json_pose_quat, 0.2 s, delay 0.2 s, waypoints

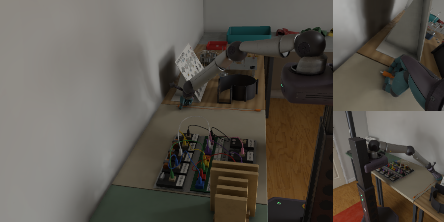R 696 -355 -4, 34 0 -94, 1 -100 1, 5, tips 18 30 106, 18 58 108, 6 43 74, -10 40 66, -22 39 60. Base. Camera 279 1360 885, 25 -85 -46, -97 -25 -6
{"arm": {"position": [0.696, -0.355, -0.004], "rotation": [0.002, 0.985, 0.006, 0.171], "gripper": 0.005, "thumb": [0.018, 0.030, 0.106], "index": [0.018, 0.058, 0.108], "middle": [0.006, 0.043, 0.074], "ring": [-0.010, 0.040, 0.066], "little": [-0.022, 0.039, 0.060]}, "base": [0.000, 0.000, 0.000]}

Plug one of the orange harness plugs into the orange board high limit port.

{"arm": {"position": [0.695, -0.354, -0.005], "gripper": 0.000, "thumb": [0.018, 0.035, 0.105], "index": [0.019, 0.055, 0.106], "middle": [0.006, 0.044, 0.069], "ring": [-0.010, 0.040, 0.061], "little": [-0.021, 0.040, 0.056]}, "base": [0.000, 0.000, 0.001]}
